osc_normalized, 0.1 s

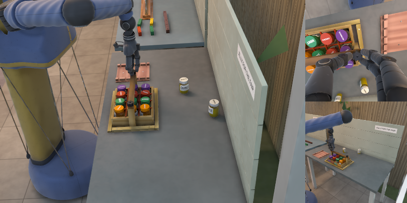R 583 -91 158, 0 0 -100, -3 100 0, 20, tips 0 -21 176, 15 22 178, -15 21 178. Base. Camera 1213 -1734 1185, -25 78 -58, 96 27 -6

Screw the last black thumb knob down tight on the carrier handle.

[-0.004, -0.002, 0.002, 0.000, 0.001, -0.285, 0.93, 0.000, -0.008, 0.002, 0.000, 0.006, 0.002, 0.000, 0.006, 0.001, 0.000, 0.000, 0.000]
